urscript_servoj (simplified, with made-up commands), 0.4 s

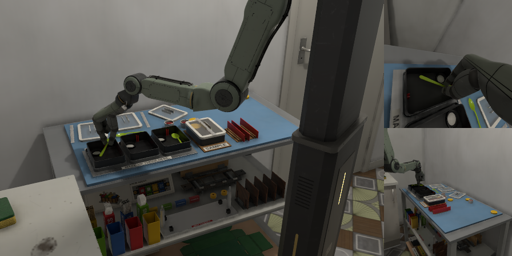R joints -13 12 80 7 -56 -11, 634 173 899, -1 1 -100, 92 38 0, 0, tips 19 44 149, 22 65 151, 8 53 87, -13 48 77. Torso joints 830. Base. Camera -414 986 1599, 55 -70 -45, -78 -62 1
servoj([-0.2303, 0.2038, 1.4009, 0.1296, -0.9736, -0.1955])
rq_move(255)
set_thumb([0.019, 0.044, 0.149])
set_index([0.022, 0.065, 0.151])
set_middle([0.008, 0.053, 0.087])
set_ring([-0.013, 0.048, 0.077])
set_torso([0.830])
set_base([0.000, 0.000, 0.0000])

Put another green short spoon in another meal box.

servoj([-0.2285, 0.2135, 1.3127, 0.1395, -0.8975, -0.2028])
set_thumb([0.020, 0.048, 0.148])
set_index([0.022, 0.062, 0.150])
set_middle([0.008, 0.053, 0.086])
set_base([0.000, 0.000, -0.0001])
